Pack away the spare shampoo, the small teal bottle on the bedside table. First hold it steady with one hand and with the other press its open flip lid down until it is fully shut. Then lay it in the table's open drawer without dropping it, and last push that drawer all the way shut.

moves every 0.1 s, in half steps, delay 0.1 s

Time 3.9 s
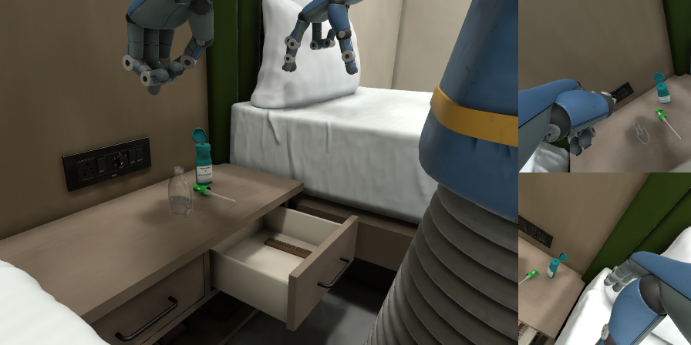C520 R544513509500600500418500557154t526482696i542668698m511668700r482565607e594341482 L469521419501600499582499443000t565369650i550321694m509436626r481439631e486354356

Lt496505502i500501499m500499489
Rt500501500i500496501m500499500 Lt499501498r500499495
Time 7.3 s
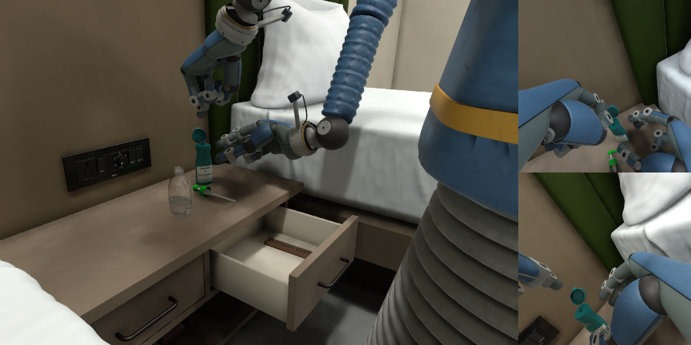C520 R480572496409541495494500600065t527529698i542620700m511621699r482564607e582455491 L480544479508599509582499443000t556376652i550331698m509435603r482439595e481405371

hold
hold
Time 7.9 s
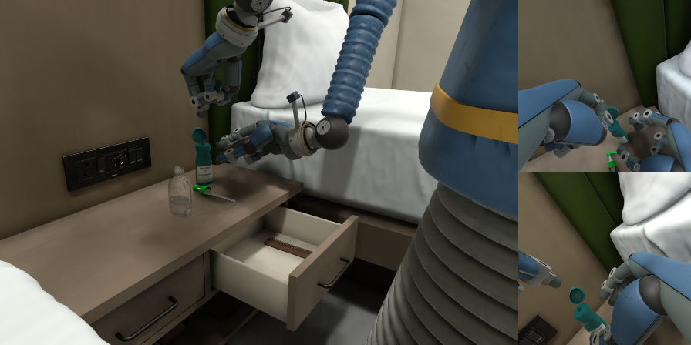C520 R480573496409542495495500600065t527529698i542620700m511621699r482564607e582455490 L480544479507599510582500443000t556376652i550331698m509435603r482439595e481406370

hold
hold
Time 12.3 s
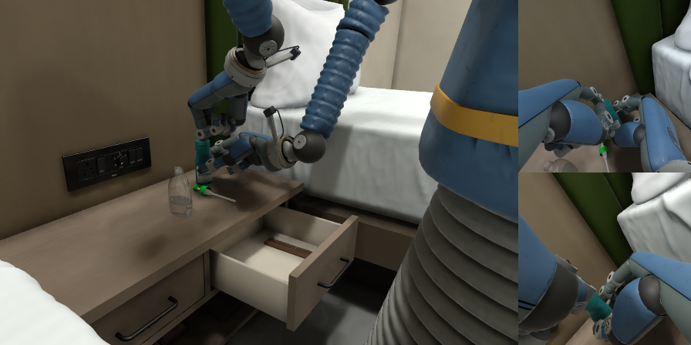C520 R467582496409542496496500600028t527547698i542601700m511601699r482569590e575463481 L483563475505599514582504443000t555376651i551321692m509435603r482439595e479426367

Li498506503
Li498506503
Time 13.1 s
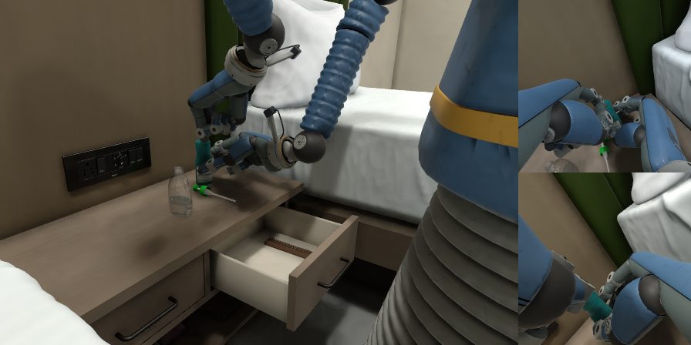C520 R467582496409542496496500600028t527547698i542600699m511601699r482569590e575463481 L483561474505599513582503443000t555376651i549327695m509435603r482439595e478425367

R507476494506494496500 L462394446i501498499e444410456
R510458489514488492500 L446408421i501495498e433414439
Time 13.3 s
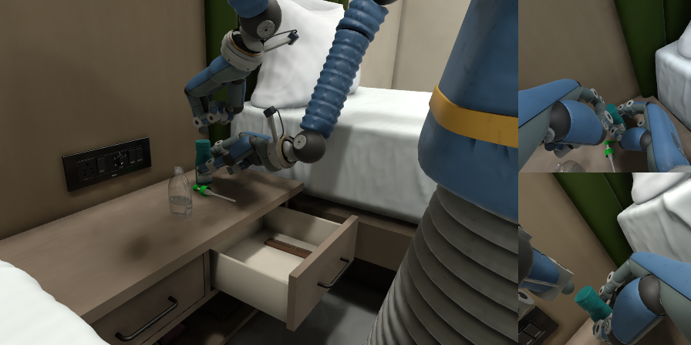C520 R467582496410542496496500600028t527547698i542600699m511601699r482569590e575463481 L482553472506599512582502443000t555376651i549329695m509435603r482439595e475419365

R516446485522480487500 L435422404
R520444480528472483500 L429430397
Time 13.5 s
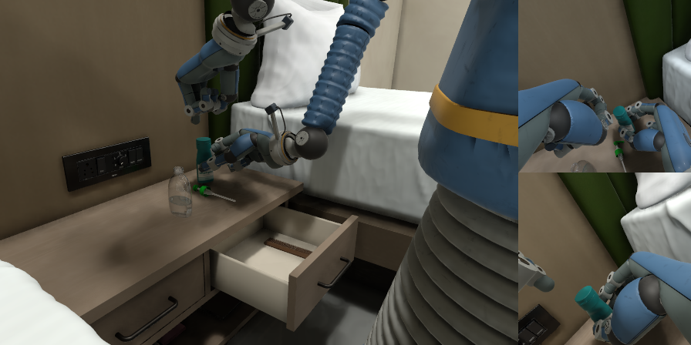C520 R468579495411545495492496600028t527547698i542600699m511601699r482569590e575461483 L477546466506599512582502443000t555376651i550326694m509435603r482439595e470411361

R527454474530468481500 L430436395e436434414
R530464471533466480500 L433440399e441440412
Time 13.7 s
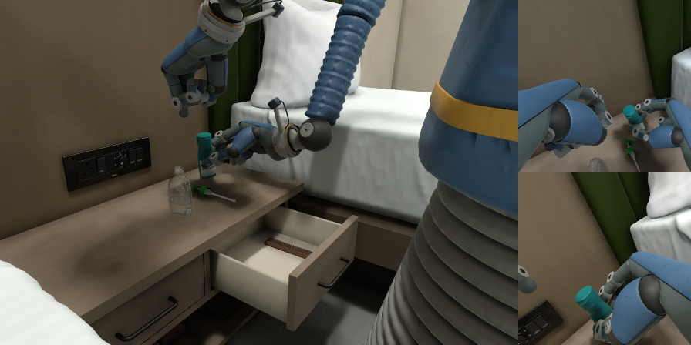C520 R470575493414550492485489598028t527547698i542600699m511601699r482569590e575455485 L472541458506599512582502443000t555376651i550324693m509435603r482439595e464405354

R533472469533466480500 L441448412e452454423
R531474467534466483500 L453458430
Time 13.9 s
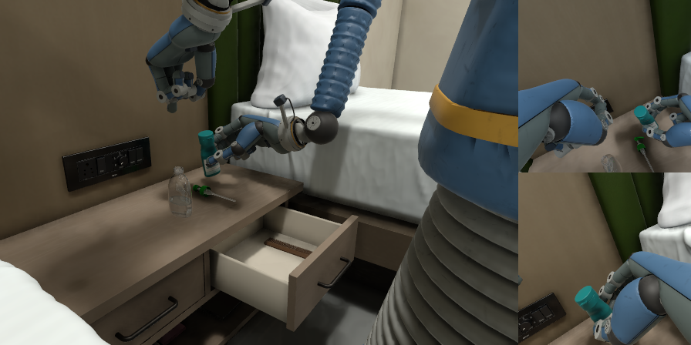C520 R473573491418556489475482595028t527547698i542600699m511601699r482569590e574450488 L467537451507599512582501443000t555376651i550324693m509435603r482439595e459400347

R533474469532466482500 L470472453
R533476467532466482500
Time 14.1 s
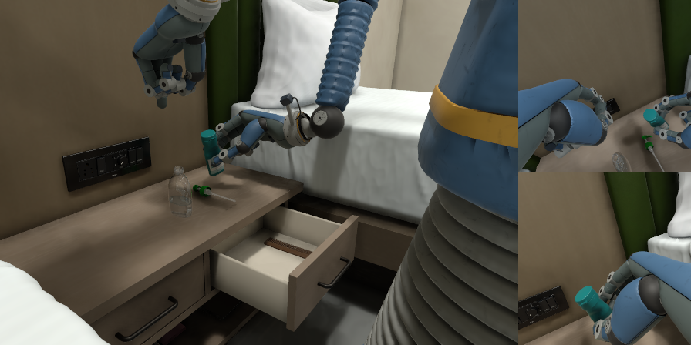C520 R476571488422561488466475591028t527547698i542600699m511601699r482569590e574446490 L463533445507599512582501443000t555376651i550324693m509435603r482439595e456396341

R533476467533466480500
R532478465533466480500
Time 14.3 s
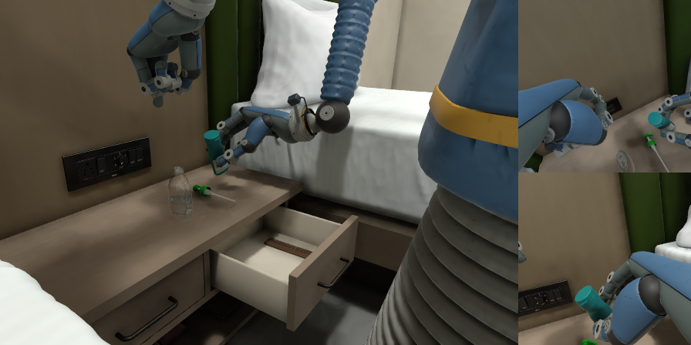C520 R479570486426566486457469585028t527547698i542600699m511601699r482569590e573442491 L462533444507599511582500443000t555376651i550324693m509435603r482439595e454395338

R530478464533466480500
R531478462533466480500
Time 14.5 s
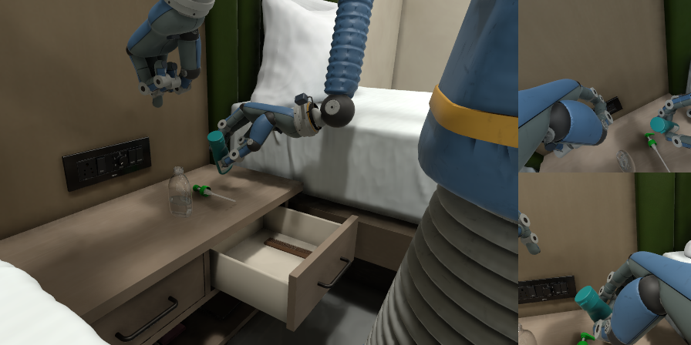C520 R482569483431571486448464577028t527547698i542600699m511601699r482569590e571437491 L462533443507599511582500443000t555376651i550324693m509435603r482439595e454394338

R531478462533466480500
R532478465533466480500
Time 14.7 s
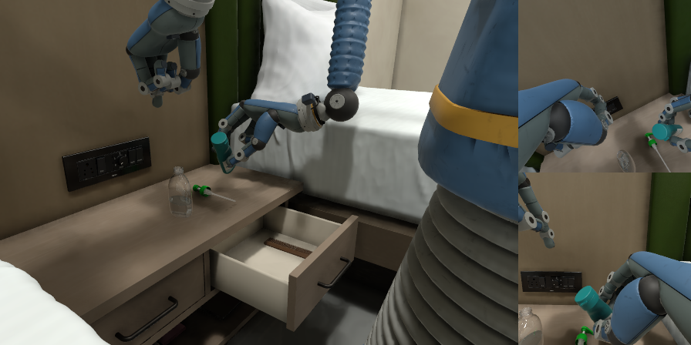C520 R484568481436576487439461569028t527547698i542600699m511601699r482569590e569432491 L462532443507599510582500443000t555376651i550324693m509435603r482439595e455394338

R530478464533466480500
R530478464533466480500
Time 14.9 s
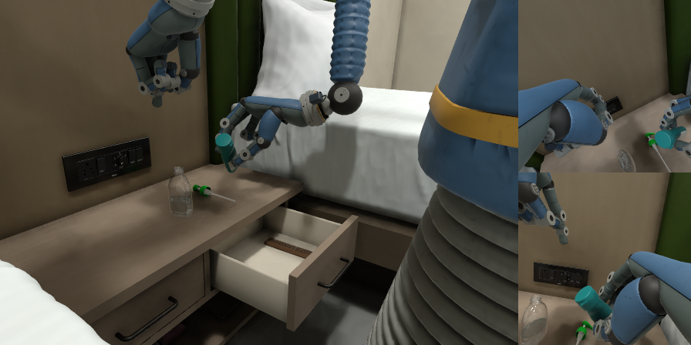C520 R487567478442580488431458559028t527547698i542600699m511601699r482569590e567428490 L462532443507599510582500443000t555376651i550324693m509435603r482439595e455394338

R531478462534468478500
R532478460534468478500
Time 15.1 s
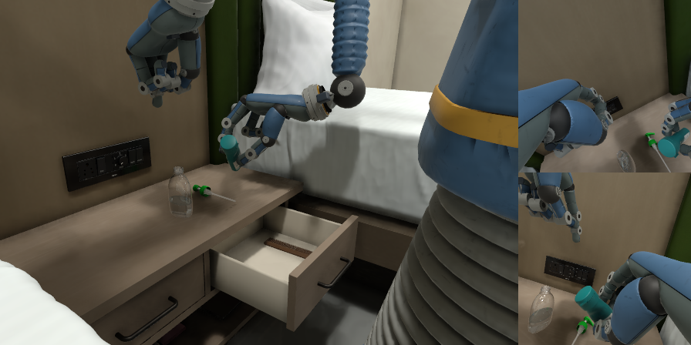C520 R490566476447584491424457549028t527547698i542600699m511601699r482569590e564423489 L462532443507599510582500443000t555376651i550324693m509435603r482439595e455394338

R532478460534468478500
R532480460534466478500
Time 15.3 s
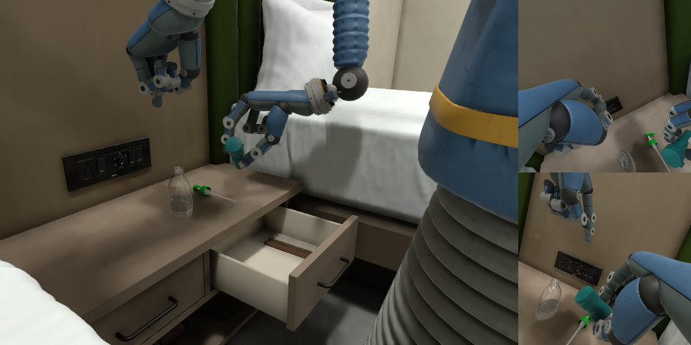C520 R493564473452588495418458538028t527547698i542600699m511601699r482569590e561418487 L462533443507599510582500443000t555376651i550324693m509435603r482439595e455394338

R532480460532466478500
R531482462531466479500
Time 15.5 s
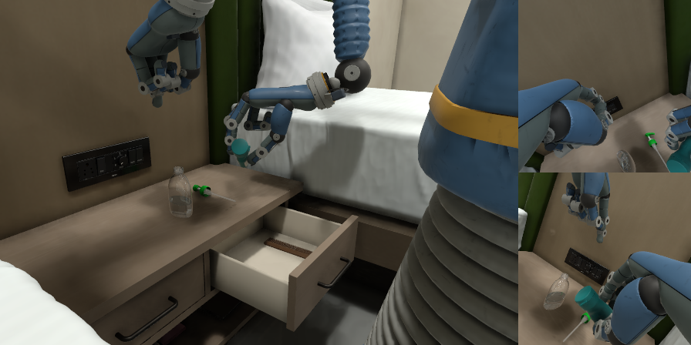C520 R495563470458591499413459527028t527547698i542600699m511601699r482569590e557413484 L462532443507599510582500443000t555376651i550324693m509435603r482439595e455394338

R532482460531466479500
R534488459534468478500
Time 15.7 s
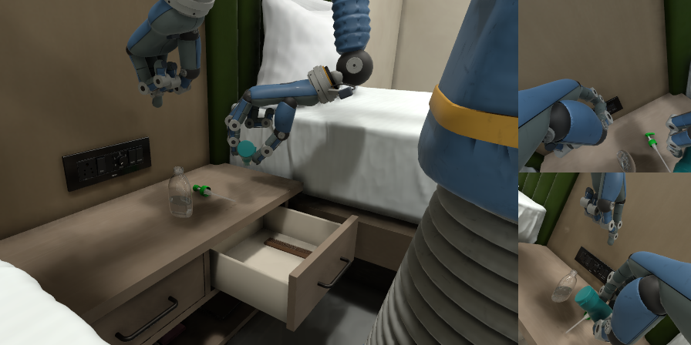C520 R498562468463593503408463515028t527547698i542600699m511601699r482569590e553409481 L462533443507599510582500443000t555376651i550324693m509435603r482439595e455394338

R535496457534468478500
R540512455534468478500
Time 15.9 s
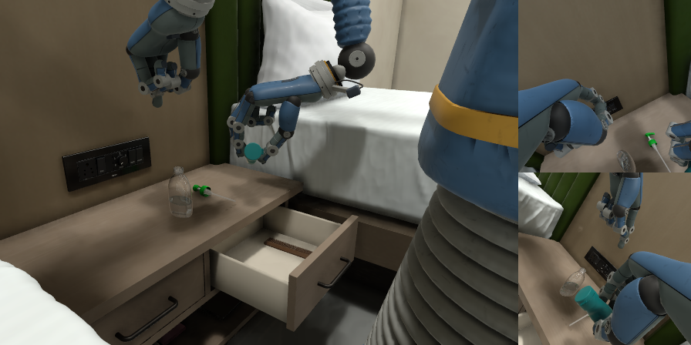C520 R501562465467594509406467504028t527547698i542600699m511601699r482569590e549405477 L462533443507599510582500443000t555376651i550324693m509435603r482439595e455394338

R544532450534468478500
R550554446534468478500
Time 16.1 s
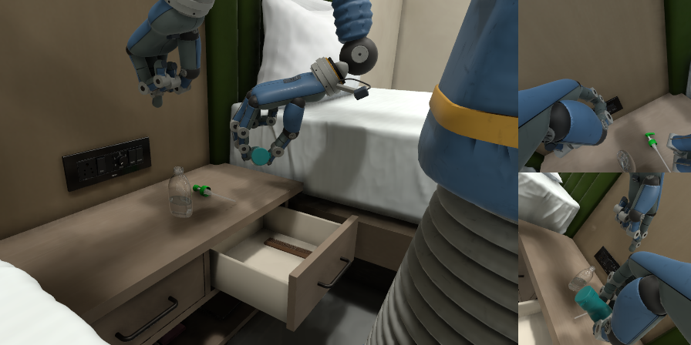C520 R504563462471595515404472492028t527547698i542600699m511601699r482569590e545403471 L462532443507599510582500443000t555376651i550324693m509435603r482439595e455394338

R554578439533468480500
R557596438533468480500
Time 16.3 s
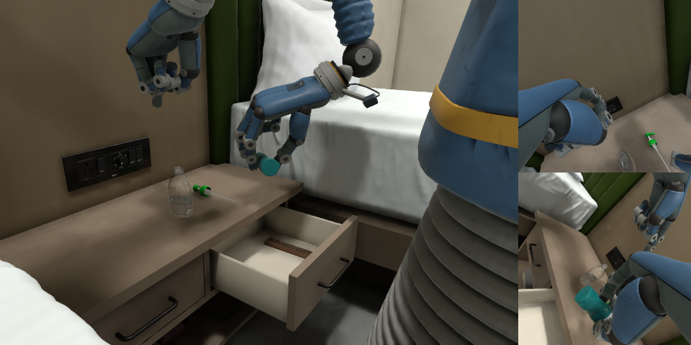C520 R509567458475595521404479482028t527547698i542600699m511601699r482569590e541404465 L462532443507599510582500443000t555376651i550324693m509435603r482439595e455394338

R560606437531470479500
R557608438528472481500
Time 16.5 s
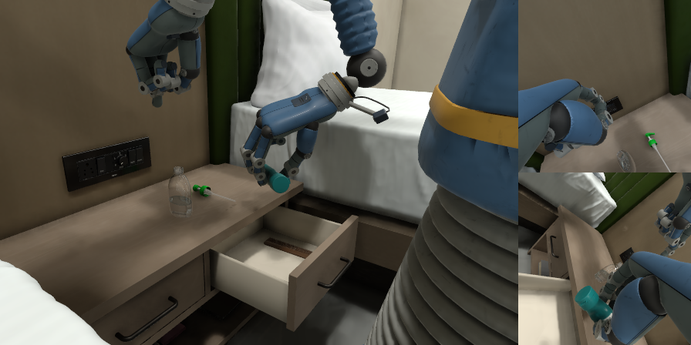C520 R513575454478594527405486472028t527547698i542600699m511601699r482569590e536410459 L462532443507599510582500443000t555376651i550324693m509435603r482439595e455394338

R552594447525476484500e484590450
R539574457519480488500e501570481
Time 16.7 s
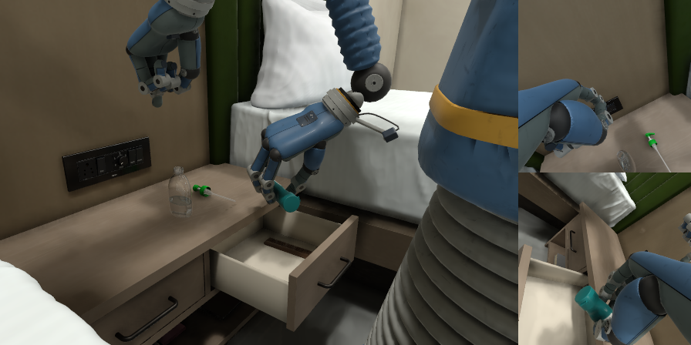C520 R518584450480592533407493464028t527547698i542600699m511601699r482569590e533418452 L462532443507599510582500443000t555376651i550324693m509435603r482439595e455394338

R527546472e509546503
Re506520507
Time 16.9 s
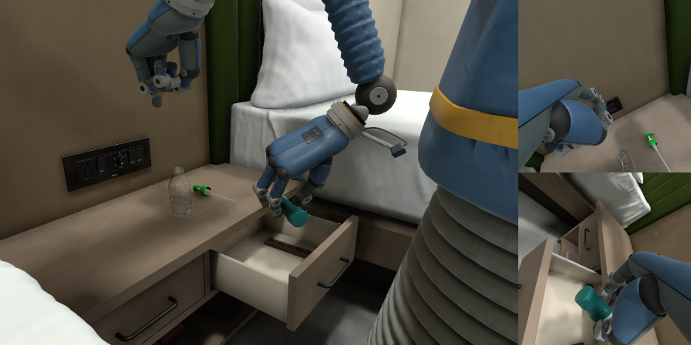C520 R521590447481591538409498459028t527547698i542600699m511601699r482569590e532425449 L462532443507599510582500443000t555376651i550324693m509435603r482439595e455394338

hold
hold
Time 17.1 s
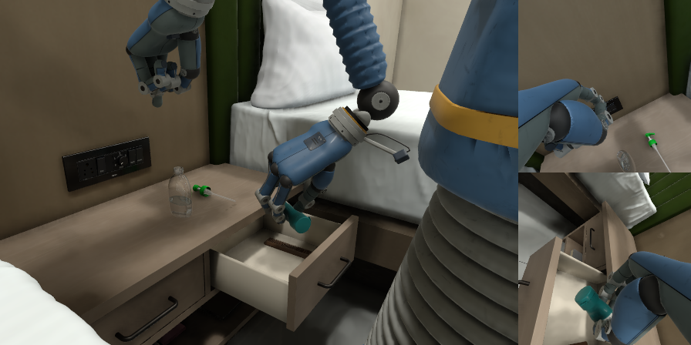C520 R522592446481590539410500457028t527547698i542600699m511601699r482569590e533428449 L462532443507599510582500443000t555376651i550324693m509435603r482439595e455394338

hold
hold
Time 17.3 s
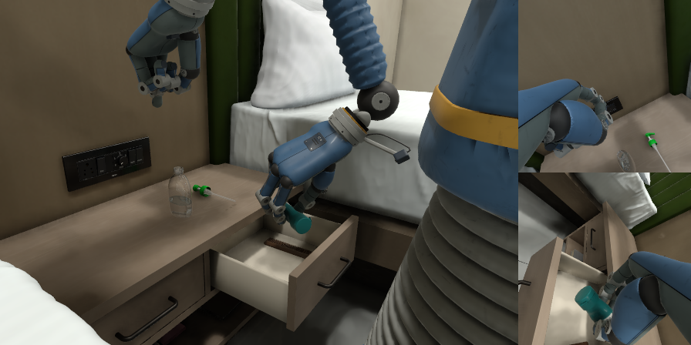C520 R522592446482590538410500457028t527547698i542600699m511601699r482569590e533428449 L462532443507599510582500443000t555376651i550324693m509435603r482439595e455394338

R501524498
R501554498
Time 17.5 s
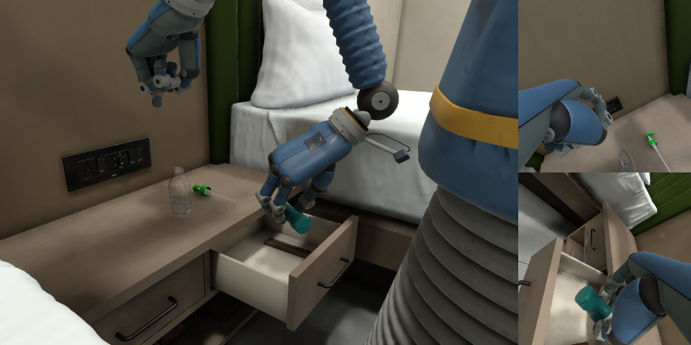C520 R522592446482591538410500457028t527547698i542600699m511601699r482569590e533428449 L462532443507599510582500443000t555376651i550324693m509435603r482439595e455394338

R503584497
R503598499
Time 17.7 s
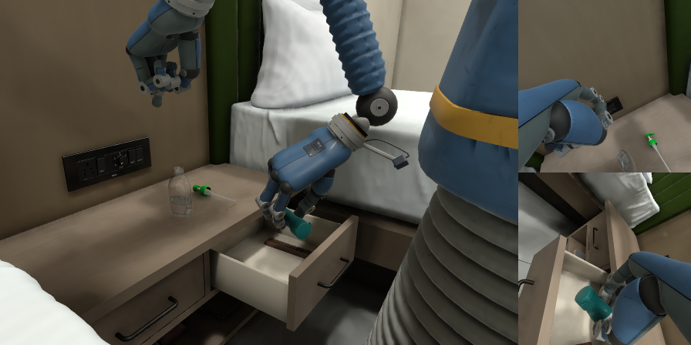C520 R522597446482591538410500457028t527547698i542600699m511601699r482569590e534431449 L462532443507599510582500443000t555376651i550324693m509435603r482439595e455394338

R503602499
R500598500
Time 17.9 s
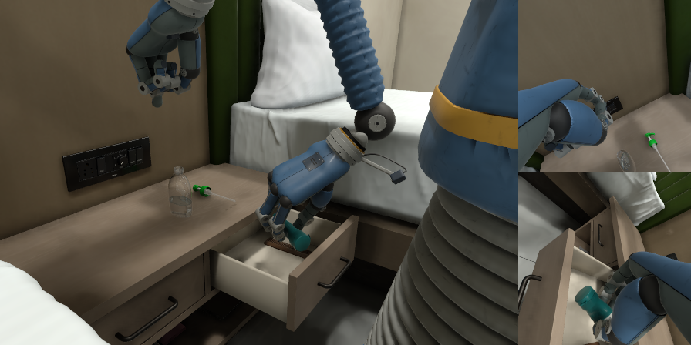C520 R522605446482591538410500457028t527547698i542600699m511601699r482569590e535438449 L462532443507599510582500443000t555376651i550324693m509435603r482439595e455394338

R497584501
R495568502
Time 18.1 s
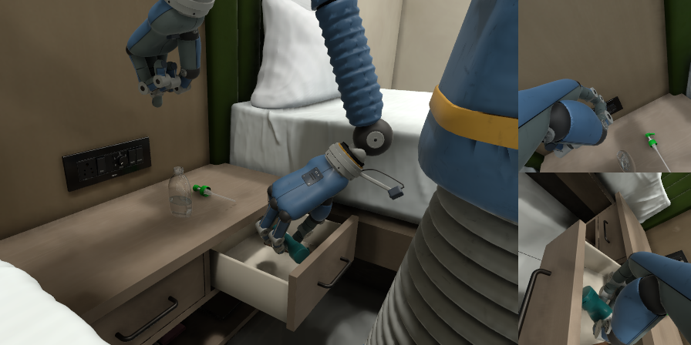C520 R522613446482591538410500457028t527547698i542600699m511601699r482569590e538446448 L462532443507599510582500443000t555376651i550324693m509435603r482439595e455394338

R495548502500500500500
R497532501
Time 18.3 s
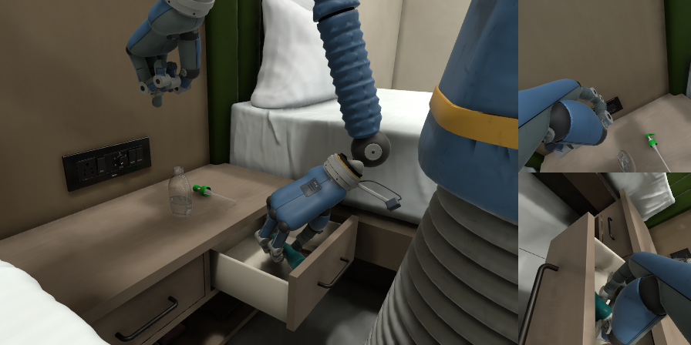C520 R522619446482591538410500457028t527547698i542600699m511601699r482569590e540451447 L462532443507599510582500443000t555376651i550324693m509435603r482439595e455394338

R497522501
R500518500
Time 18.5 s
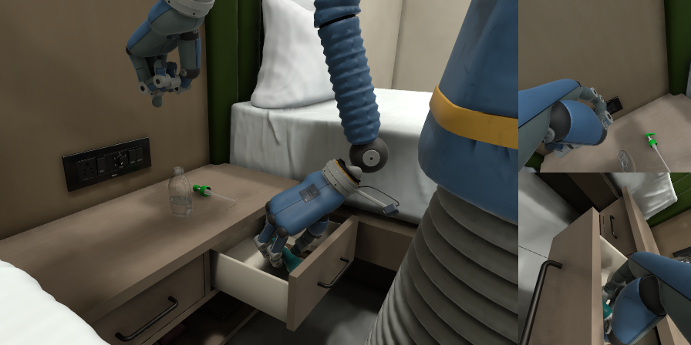C520 R521622446482591538410500457028t527547698i542600699m511601699r482569590e541454447 L462532443507599510582500443000t555376651i550324693m509435603r482439595e455394338

hold
hold
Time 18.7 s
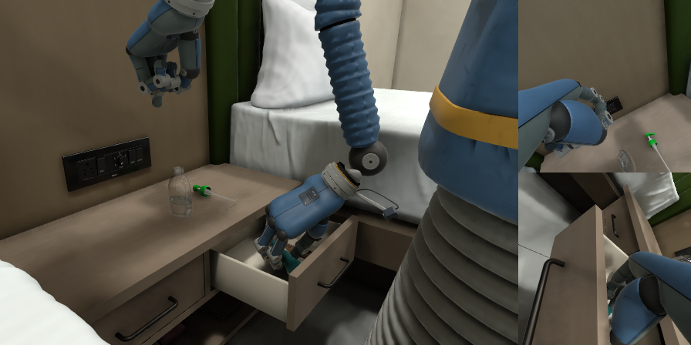C520 R522624446482591538410500457028t527547698i542600699m511601699r482569590e542456447 L462532443507599510582500443000t555376651i550324693m509435603r482439595e455394338

R500500500
hold
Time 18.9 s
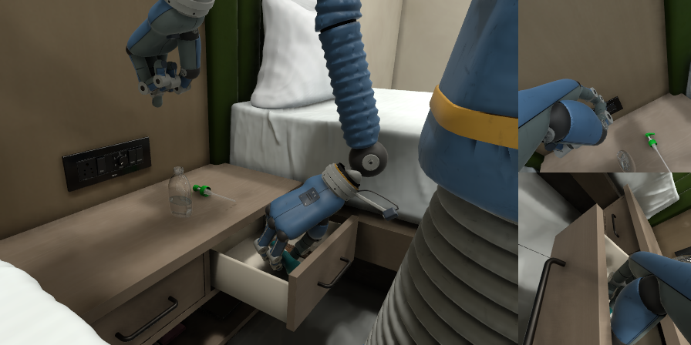C520 R521624446482591538410500457028t527547698i542600699m511601699r482569590e542456447 L462532443507599510582500443000t555376651i550324693m509435603r482439595e455394338

hold
Rt500510498i499495499m500495499
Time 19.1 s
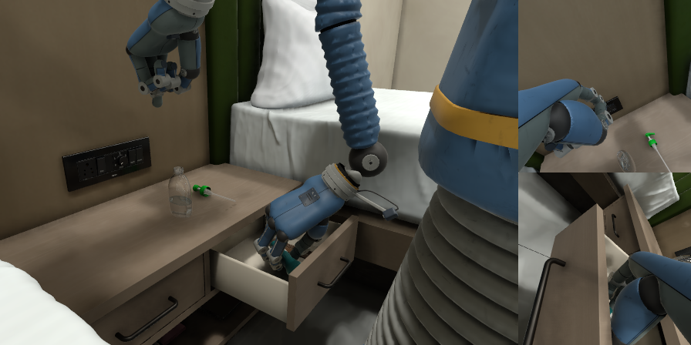C520 R521624446482591538410500457028t527547698i542600699m511601699r482569590e542456447 L462532443507599510582500443000t555376651i550324693m509435603r482439595e455394338

Rt500503500i500498500m500498500
Rt500499500i500501500m500501500
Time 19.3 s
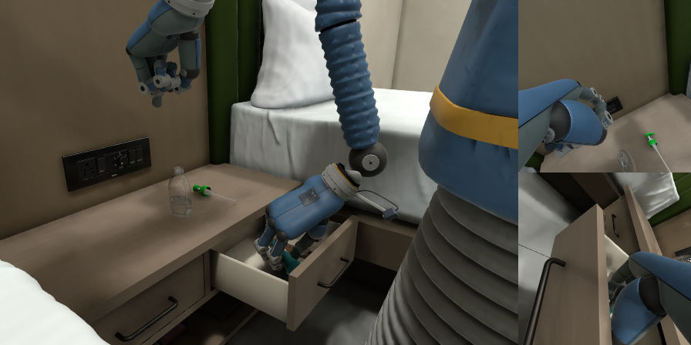C520 R521624446482591538410500457028t527547698i542600700m511601699r482569590e542456447 L462532443507599510582500443000t555376651i550324693m509435603r482439595e455394338

Rt500498500i500502500m500502500
Rt500497500i500504500m500504500
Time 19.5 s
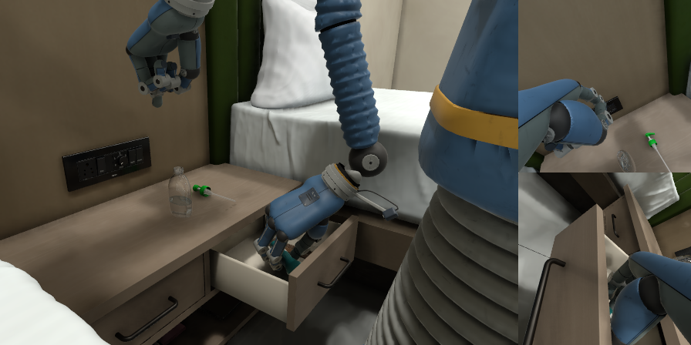C520 R521624446482591538410500457030t526545698i542600700m511602700r482569590e542456447 L462532443507599510582500443000t555376651i550324693m509435603r482439595e455394338

Rt500496500i500505500m500505500
Rt500492500i500512501m500508500r500497507
